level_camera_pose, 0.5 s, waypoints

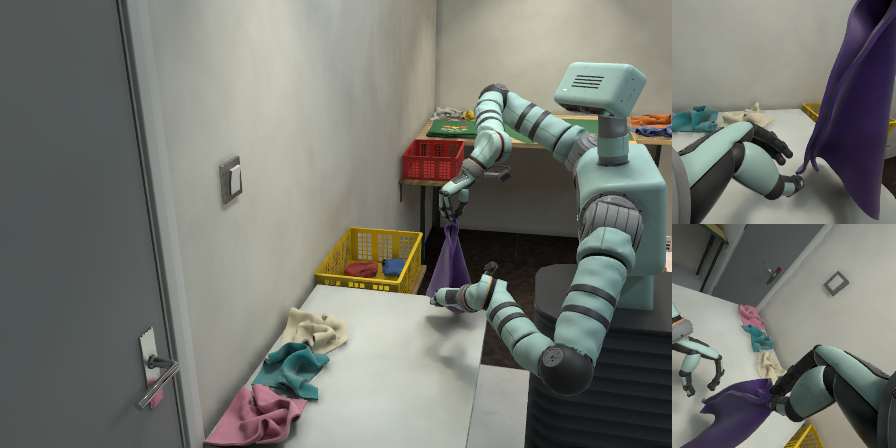R 265 571 1498, -9 100 -2, -96 -9 -26, 0, tips 10 25 104, 17 36 103, 6 39 106. L 257 764 1421, 20 63 75, 97 0 -26, 25, tips 13 -21 104, 18 -58 106, 3 -58 105. Base. Camera 997, -1 36 93, 100 3 0
R566643624491600498404491474000t500500500i500500500m500500500 L564691605520563575597500474025t500500500i500500500m500500500 B500500500

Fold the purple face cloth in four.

R566643625491600498404491474000t504522492i499490495m498492495 L564693611510564577599499488025i500501500
